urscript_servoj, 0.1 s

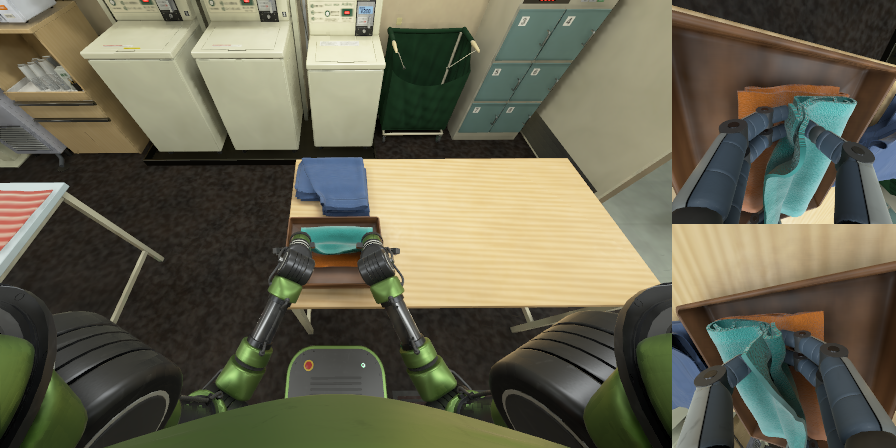R joints -25 -15 121 -30 -56 -144, 480 -109 860, 30 0 -95, -95 9 -30, 5, tips 0 -22 144, 12 1 145, -12 -1 145. L joints -26 -15 121 -30 -55 -143, 481 104 861, 30 -1 -95, 95 9 30, 6, tips 0 22 144, 12 -2 145, -12 -1 146. Torso joints 626. Base. Head 0 57. Camera 121 0 1619, 53 0 -85, 0 -100 0
servoj([-0.4408, -0.2606, 2.1108, -0.5267, -0.9688, -2.5077]) # right
rq_move(246) # right
set_thumb([0.000, -0.022, 0.144]) # right
set_index([0.012, 0.001, 0.145]) # right
set_middle([-0.012, -0.001, 0.145]) # right
servoj([-0.4459, -0.2554, 2.1086, -0.5205, -0.9683, -2.5016]) # left
rq_move(243) # left
set_thumb([0.000, 0.022, 0.144]) # left
set_index([0.012, -0.002, 0.145]) # left
set_middle([-0.012, -0.001, 0.146]) # left
set_torso([0.626])
set_base([0.000, 0.000, 0.0000])
set_head([-0.0017, 0.9986])

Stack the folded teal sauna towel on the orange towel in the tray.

servoj([-0.4409, -0.2643, 2.1086, -0.5268, -0.9663, -2.5058]) # right
rq_move(254) # right
set_thumb([0.000, 0.000, 0.136]) # right
set_index([0.012, -0.012, 0.138]) # right
set_middle([-0.012, -0.016, 0.137]) # right
servoj([-0.4466, -0.2578, 2.1074, -0.5201, -0.9680, -2.5011]) # left
rq_move(255) # left
set_thumb([0.000, 0.001, 0.136]) # left
set_index([0.012, 0.013, 0.137]) # left
set_middle([-0.012, 0.014, 0.138]) # left
set_base([0.000, 0.000, -0.0001])
